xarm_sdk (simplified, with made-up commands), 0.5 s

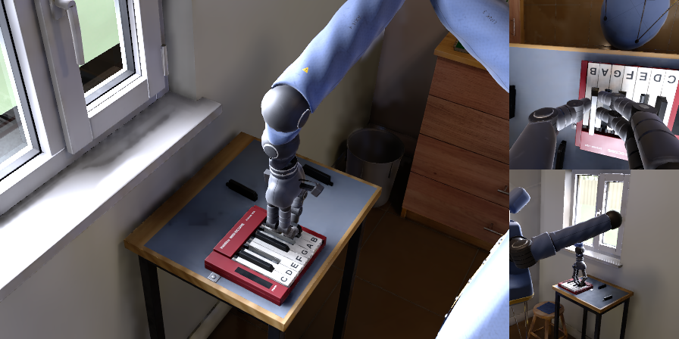R 605 -39 68, -3 -17 -99, -24 96 -16, 6, tips 0 -15 176, 15 14 178, -15 13 178. Base. Camera -25 773 1098, 52 -56 -65, -72 -69 2
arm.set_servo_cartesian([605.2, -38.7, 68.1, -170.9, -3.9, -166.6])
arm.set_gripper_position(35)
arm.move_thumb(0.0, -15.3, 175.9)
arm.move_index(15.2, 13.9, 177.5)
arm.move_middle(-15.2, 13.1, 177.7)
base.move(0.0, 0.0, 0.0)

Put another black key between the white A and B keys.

arm.set_servo_cartesian([606.4, -37.6, 63.0, -174.6, -4.0, -166.8])
arm.set_gripper_position(0)
arm.move_thumb(0.0, -6.3, 172.0)
arm.move_index(15.2, 6.8, 174.7)
arm.move_middle(-15.2, 5.6, 174.5)
base.move(0.0, -0.1, 0.0)
